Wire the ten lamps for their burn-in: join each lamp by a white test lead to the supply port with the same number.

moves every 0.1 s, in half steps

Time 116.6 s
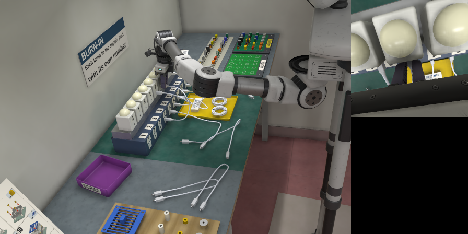C534 R462704616485599504531500595011e508658532

hold
hold
R490500503
R496500500
R497500499
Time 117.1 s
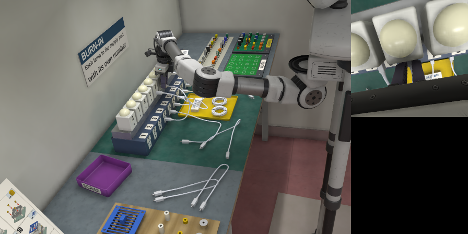C534 R462704616485599505531500595011e508657531

R500500500
R500500500
hold
hold
R499500498500500500510
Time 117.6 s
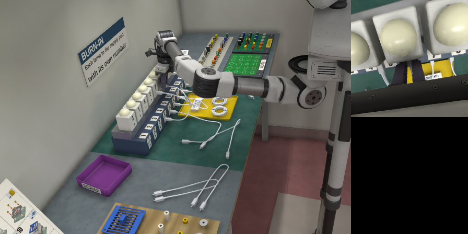C534 R462704616484599505530500595011e508657531

R500500500500500500509
hold
R502500499
R506486499500498500500
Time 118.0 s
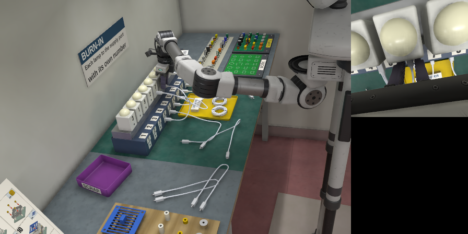C534 R462704615484599505530500595020e508657531

R517464498500494500500
R538458499500480500500
R563474502500458500500
R584494503500440500500
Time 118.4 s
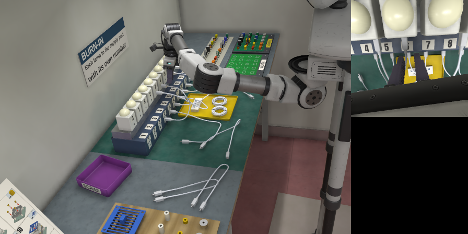C534 R471698616483598502510500599020e509652530

R593502503500432500500
R597508504499430498500
R598512505499430498500
R598520505499430498500
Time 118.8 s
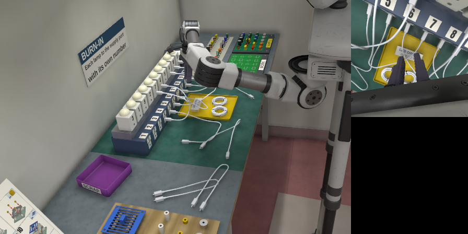C534 R491699617484598493462500593020e511647530

R598524505500430500500
R599530507500430500500
R599532507500430500500e494508525
R599534507501430497500e489524528
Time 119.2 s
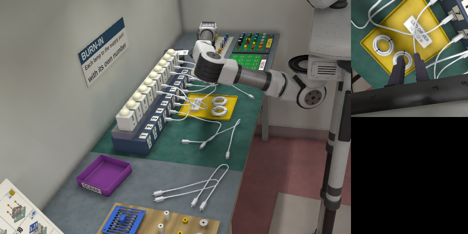C534 R512705618489598486423500563020e512645535

R599534507501430497500e492518529
R599534507500430500500
R599534507500430500500
R598534505500430500500e493524532
